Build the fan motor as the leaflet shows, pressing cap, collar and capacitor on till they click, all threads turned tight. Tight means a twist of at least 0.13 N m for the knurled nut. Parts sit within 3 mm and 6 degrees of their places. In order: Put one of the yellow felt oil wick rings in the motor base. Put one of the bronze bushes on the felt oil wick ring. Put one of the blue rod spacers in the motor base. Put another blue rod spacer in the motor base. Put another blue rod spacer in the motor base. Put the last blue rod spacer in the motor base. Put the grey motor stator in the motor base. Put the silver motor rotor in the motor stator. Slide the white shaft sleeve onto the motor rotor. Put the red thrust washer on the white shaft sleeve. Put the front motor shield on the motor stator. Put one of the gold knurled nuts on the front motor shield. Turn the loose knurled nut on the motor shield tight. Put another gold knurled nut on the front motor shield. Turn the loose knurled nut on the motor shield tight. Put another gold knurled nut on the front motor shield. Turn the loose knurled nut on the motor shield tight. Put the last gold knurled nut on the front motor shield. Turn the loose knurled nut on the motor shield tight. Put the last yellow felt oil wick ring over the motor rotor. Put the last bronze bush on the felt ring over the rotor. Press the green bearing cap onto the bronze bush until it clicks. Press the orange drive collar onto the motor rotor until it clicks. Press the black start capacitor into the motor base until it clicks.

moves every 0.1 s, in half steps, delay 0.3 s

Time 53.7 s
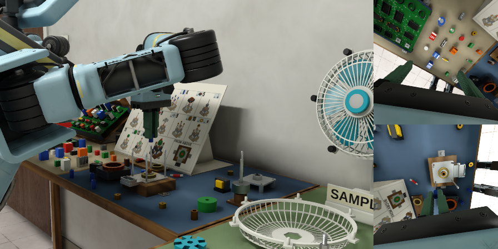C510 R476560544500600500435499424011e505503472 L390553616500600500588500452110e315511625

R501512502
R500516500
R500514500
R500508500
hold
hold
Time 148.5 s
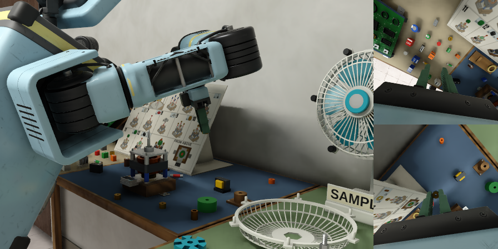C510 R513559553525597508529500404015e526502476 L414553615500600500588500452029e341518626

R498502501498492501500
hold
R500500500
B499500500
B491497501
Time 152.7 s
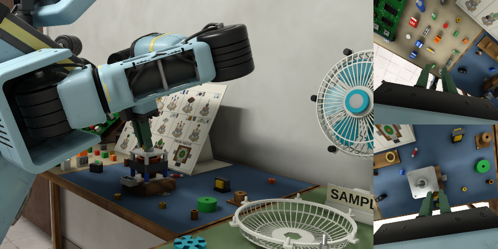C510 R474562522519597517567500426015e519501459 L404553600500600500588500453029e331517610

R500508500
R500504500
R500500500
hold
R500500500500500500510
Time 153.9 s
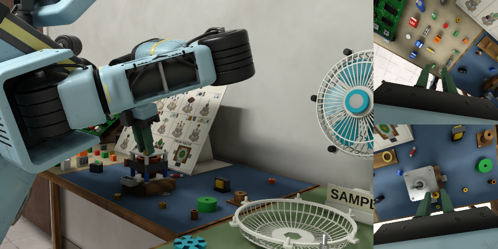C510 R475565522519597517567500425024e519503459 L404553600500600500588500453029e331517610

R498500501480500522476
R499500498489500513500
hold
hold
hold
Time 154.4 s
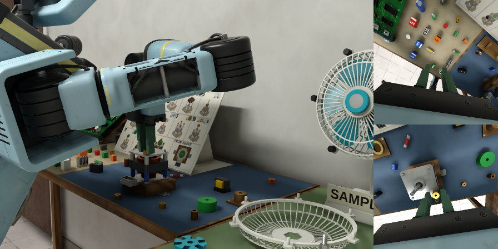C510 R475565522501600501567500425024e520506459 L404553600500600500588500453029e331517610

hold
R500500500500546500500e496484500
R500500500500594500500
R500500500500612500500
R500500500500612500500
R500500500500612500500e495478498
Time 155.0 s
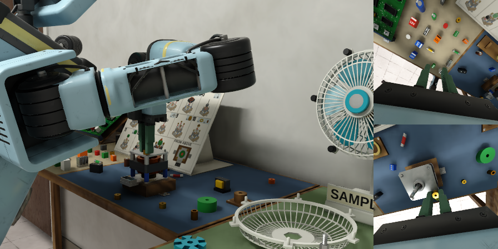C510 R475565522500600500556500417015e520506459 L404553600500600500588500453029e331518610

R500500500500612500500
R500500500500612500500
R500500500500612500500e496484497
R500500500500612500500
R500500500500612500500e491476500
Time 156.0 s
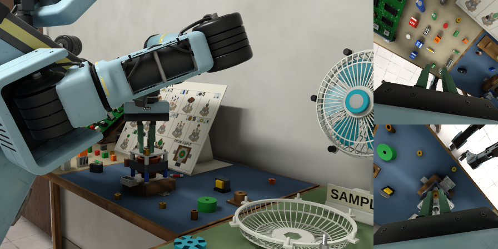C510 R475566522500600500400500494015e517496459 L404553600500600500588500453029e331517610

R500500500500612500500e486474503
R500500500500612500500
R500500500500612500500
R500500500500614500500e482472505
R500500500500614500500
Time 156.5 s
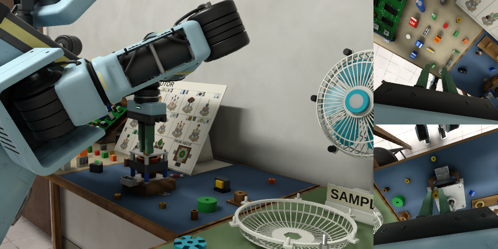C510 R475566522500600500445500584015e514490459 L404553600500600500588500453029e331517610

R500500500500612500500
R500500500500604500510
R500500500500566500507
hold
hold
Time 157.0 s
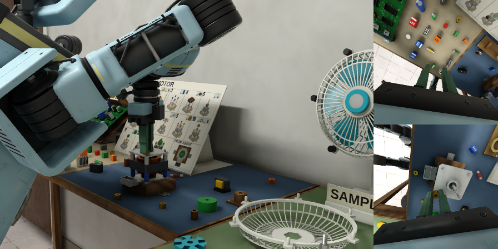C510 R475566522500600500546500589015e510483459 L404553600500600500588500453029e331517610

R500500500500500500500
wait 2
R500500500500452500500
R500500500500404500500e524542498
R500502500500388500500
R503502501500388500500
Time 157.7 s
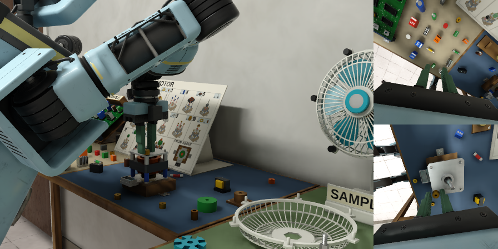C510 R475566522500600500570500572022e509481459 L404553600500600500588500453029e331517610

R500500500500386500500
R500500500500386500500
R500500500500386500500e509520500
R500500500500386500500
R500500500500388500500
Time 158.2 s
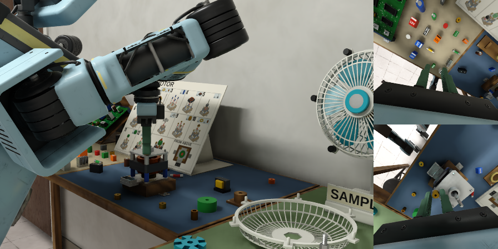C510 R475566522500600500479500598022e515491459 L404553600500600500588500453029e331518610

R500500500500388500500e507518501
R500500500500386500500
R500500500500386500500
R500502500500386500500e505518502
R500500500500386500500
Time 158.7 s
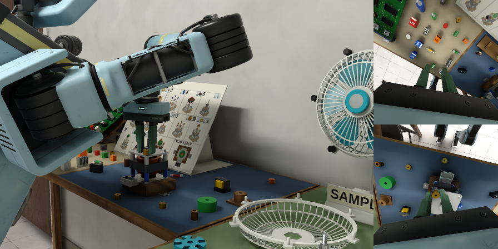C510 R475566522500600500404500529022e517497459 L404553600500600500588500453029e331518610

R500500500500386500500
R500500500500386500500e504514500
R500500500500386500500
R500500500500388500500
R500500500500388500500e502516503
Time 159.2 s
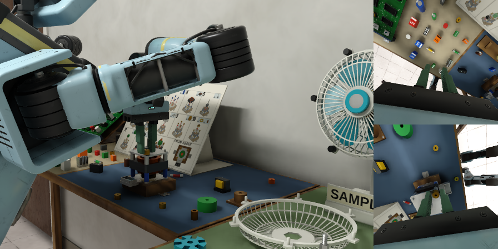C510 R475566522500600500429500430022e519502459 L404553600500600500588500453029e331518610

R500500500500386500500
R500500500500386500500
R500500500500386500500e503514501
R500500500500386500500
R500500500499386498500e503510501
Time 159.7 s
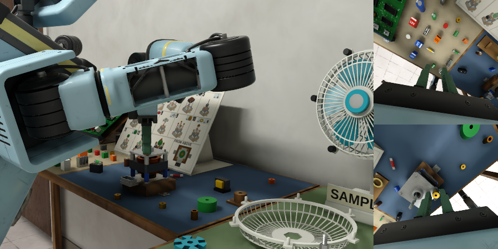C510 R475566522500600500526500404022e520507459 L404553600500600500588500453029e331518610

R502500499499386498500
R500500500500386500500e501510502
R500500500500388500500
R500500500500396500478
R500502500498434501500
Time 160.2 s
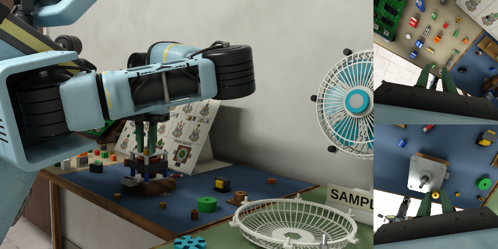C510 R475566522500600500597500477022e521510460 L404553600500600500588500453029e331518610

R500500500500476500500
hold
hold
hold
R500500500500548500500e498488501 Le502500499
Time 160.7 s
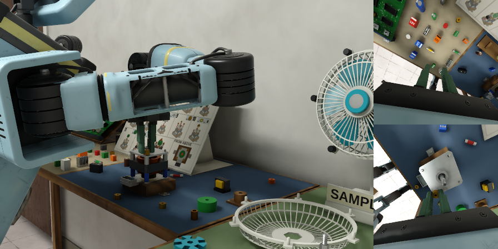C510 R475566522500600500588500547015e521513460 L404553600500600500588500453029e331517610

R500500500500594500500
R500500500500612500500
R500500500500612500500e497484499
R500500500500614500500
R500500500500614500500
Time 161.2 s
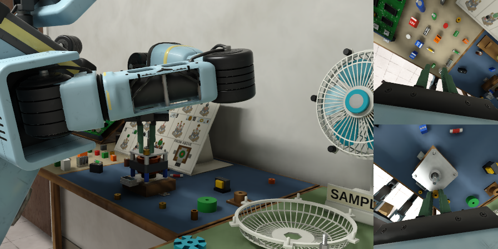C510 R475566522500600500600500504015e521512460 L404553600500600500588500453029e331517610

R500500500500614500500e497486499
R500500500500614500500
R500500500500614500500e496482500
R500500500500614500500
R500502500500614500500
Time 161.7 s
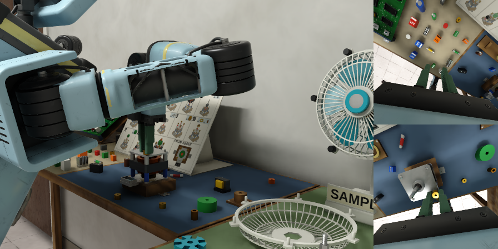C510 R475566522500600500551500414015e520508460 L404553600500600500588500453029e331517610

R500502500500614500500e496482497
R500502500500612500500
R500502500502612499500
R500502500502614499500e495480498
R500502500500614500500
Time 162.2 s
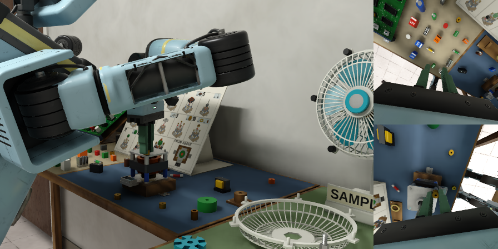C510 R475566522500600500450500414015e519504459 L404553600500600500588500453029e331517610

R500502500500614500500
R500502500500614500500e493478499
R500502500500614500500
R500502500500614500500
R500502500500614500500
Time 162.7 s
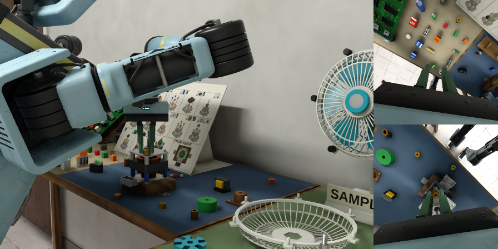C510 R475566522500600500400500502015e518499459 L404553600500600500588500453029e331517610

R500502500500612500500e489476501
R500502500500612500500
R500502500500614500500
R500502500500614500500
R498502501500614500500e487472501
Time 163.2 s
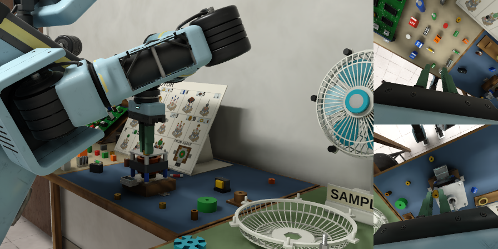C510 R475566522500600500453500588015e516493459 L404553600500600500588500453029e331517610

R498502501502614499500
R498502501502606499510
R498502501500566500506
hold
R500500500500504500500
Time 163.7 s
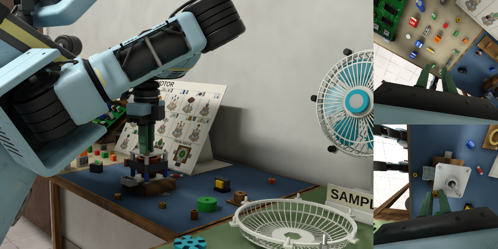C510 R475566522500600500555500584015e513487459 L404553600500600500588500453029e331517610

hold
hold
hold
hold
hold
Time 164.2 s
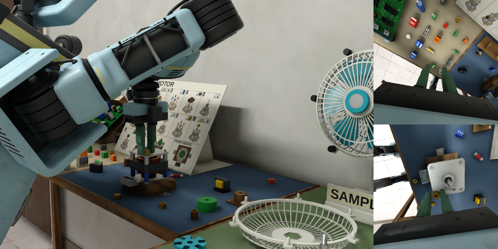C510 R475566522500600500570500571021e512485459 L404553600500600500588500453029e331517610

R500500500500452500500
R500500500500404500500e511518499
R500500500500388500500
R500500500500388500500
R502500499500386500500
R503500501500386500500e509520500
R500500500500386500500
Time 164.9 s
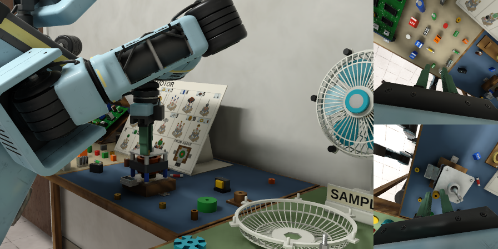C510 R475566522500600500511500599021e514488459 L404553600500600500588500453029e331517610

R498500501500386500500
R500500500500386500500e507520501
R500500500500386500500
R500500500500388500500
R500500500500388500500e505518502
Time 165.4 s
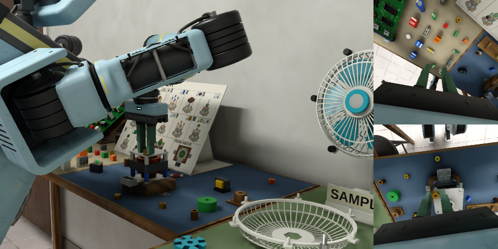C510 R475566522500600500418500557021e517495459 L404553600500600500588500453029e331517610

R501500502500386500500
R500500500500386500500
R500500500500386500500e506518499
R500500500500386500500
R500500500500386500500e503512501
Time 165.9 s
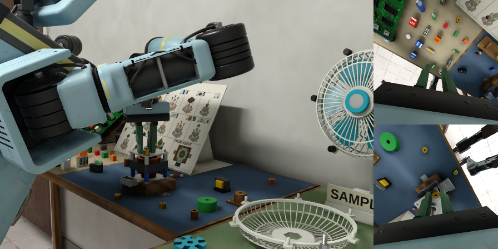C510 R475566522500600500410500456021e518501459 L404553600500600500588500453029e331517610

R500502500500386500500
R500500500500386500500
R500500500500388500500e503512501
R500500500499388498500
R500500500499386498500
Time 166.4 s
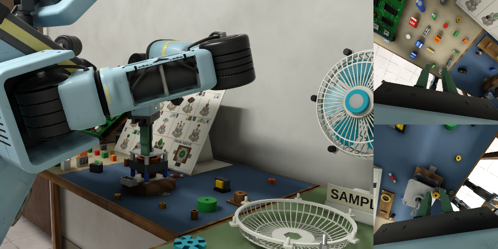C510 R475566522500600500495500400021e520505459 L404553600500600500588500453029e331517610

R500502500500386500500e503516501
R502500499500386500500
R502500499500386500500
R500500500500386500500e501512502
R500500500499386498500
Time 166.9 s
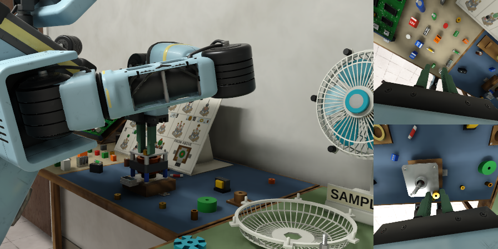C510 R475566522500600500585500447021e520509460 L404553600500600500588500453029e331517610

R500500500499394498478e500508504
R500500500500434500500
hold
R500500500
R500500500500500500500
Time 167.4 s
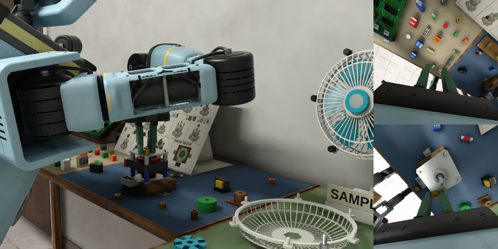C510 R475566522500600500590500543016e521513460 L404553600500600500588500453029e331517610

hold
hold
R500500500500548500500
R500500500500594500500e497484499
R500500500500612500500
R500500500500614500500
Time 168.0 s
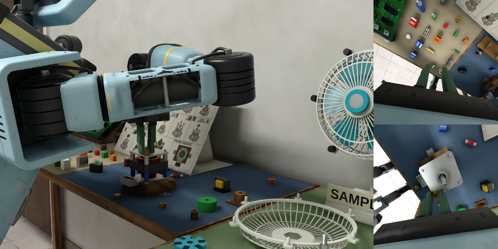C510 R475566522500600500590500543015e521513460 L404553600500600500588500453029e331517610

R500500500500614500500e499488498
R500500500500614500500
R500500500501614502500e496482497
R500500500501614502500
R500500500500614500500
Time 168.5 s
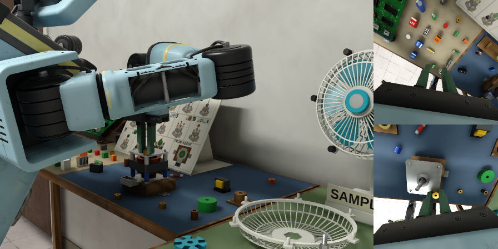C510 R475566522500600500582500443015e521510460 L404553600500600500588500453029e331517610

R500500500500612500500
R500500500500612500500e496480497
R500500500502614499500
R500500500502614499500
R500500500500614500500e496486500
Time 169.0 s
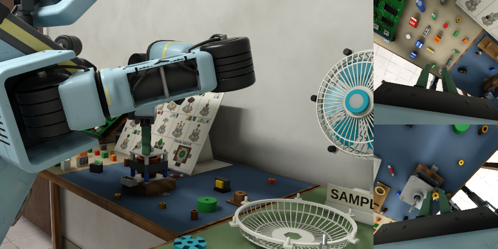C510 R475566522500600500491500400015e520506460 L404553600500600500588500453029e331517610

R500500500500614500500
R500500500500614500500e495480498
R500500500500614500500
R500500500500614500500
R500500500500614500500e493480499
